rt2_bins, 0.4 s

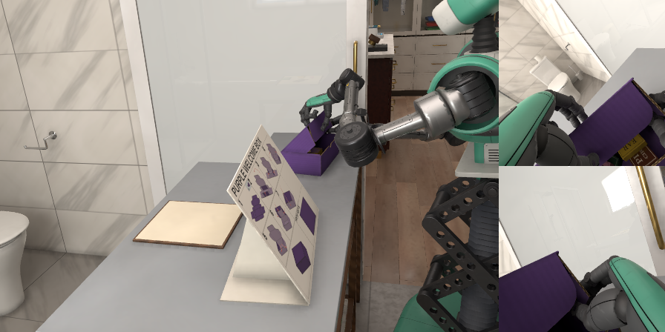R 556 -96 92, 91 21 -36, 35 -86 37, 0, tips 19 40 123, 24 55 127, 5 49 122, -10 43 56, -22 42 51. L 550 11 144, 21 -1 -98, -97 7 -21, 45, tips 15 -16 124, 24 -77 125, 7 -75 124, -10 -40 62, -21 -40 56. Base. Camera -102 1460 645, 50 -78 -38, -85 -52 -8

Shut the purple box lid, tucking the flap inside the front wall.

0 128 128 128 128 128 128 255 128 128 128 128 128 128 128 128 128 128 128 128 128 128 128 128 128 127 128 128 128 168 127 128 128 128 128 128 128 128 128 128 127 128 127 128 128 128 128 128
